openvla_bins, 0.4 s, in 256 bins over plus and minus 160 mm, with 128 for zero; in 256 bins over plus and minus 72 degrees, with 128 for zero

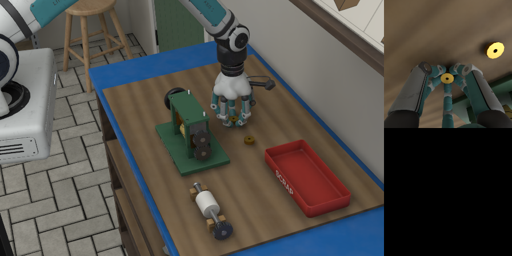R 113 -25 1680, 6 81 58, -93 25 -26, 25, tips 0 -21 146, 18 -6 147, 11 16 147, -13 17 147, -21 -7 147. Base. Camera 986, -6 -81 -58

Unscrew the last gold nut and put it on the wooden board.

128 128 128 128 128 128 64 128 121 128 136 125 128 132 134 127 124 133 128 122 126 128 128 128 128
